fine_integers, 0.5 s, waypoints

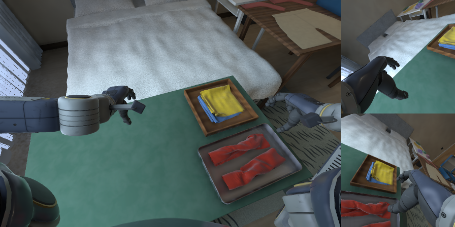R 370 -353 1028, 13 10 -99, 99 4 13, 80, tips 15 -1 124, 24 94 126, 6 94 126, -10 40 66, -22 39 60. L 399 140 1029, 14 -10 -99, -99 -3 -14, 80, tips 15 1 125, 24 -94 125, 7 -94 125, -10 -40 66, -21 -39 60. Base. Head 0 57. Camera 102 -1 1463, 54 0 -84, 0 -100 0
37046,-35288,102785,21504,22466,2552,8030,1524,-114,12424,2383,9423,12555,628,9409,12560,-998,3989,6598,-2156,3934,5958,39941,13950,102942,-22181,21738,-2641,8010,1463,97,12451,2409,-9446,12527,656,-9380,12514,-985,-4020,6588,-2148,-3882,5972,0,0,0,-10,9988

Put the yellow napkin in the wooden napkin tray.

33910,-35627,103390,21773,21991,2451,8026,1531,-64,12421,2379,9443,12553,623,9428,12560,-1021,3999,6513,-2158,3948,5934,37713,17271,103433,-21850,21871,-2510,8012,1471,87,12454,2406,-9465,12525,652,-9399,12515,-990,-4018,6595,-2126,-3885,5982,4,3,1,-15,9982
